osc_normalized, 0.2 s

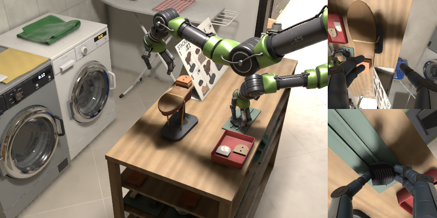R 461 -103 31, 0 0 -100, -81 59 0, 48, tips 0 -32 145, 12 33 147, -12 33 146. L 763 67 296, -7 -18 -98, 100 4 -8, 78, tips 0 48 146, 12 -47 147, -12 -47 147. Base. Camera 70 1201 1019, 42 -71 -57, -86 -51 -1

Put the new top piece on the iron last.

[0.002, 0.003, -0.001, 0.000, 0.000, 0.000, 0.48, 0.000, 0.000, 0.000, 0.000, 0.000, 0.000, 0.000, 0.000, 0.000, 0.048, 0.054, 0.007, -0.027, 0.008, 0.008, -0.24, 0.000, 0.000, 0.000, 0.000, 0.000, 0.000, 0.000, 0.000, 0.000, 0.000, 0.000, 0.000]
